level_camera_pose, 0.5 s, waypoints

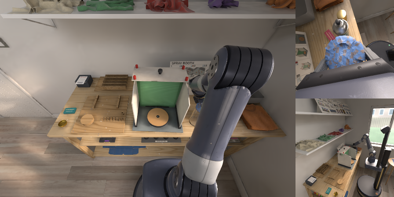R 369 585 446, 50 87 -1, -1 -1 -100, 94. Base. Head 0 49. Camera 786, 0 75 66, 100 0 0
R592646362550587499499499400094 B500500500 E500500

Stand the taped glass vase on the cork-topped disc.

R587635353548588502506499400070
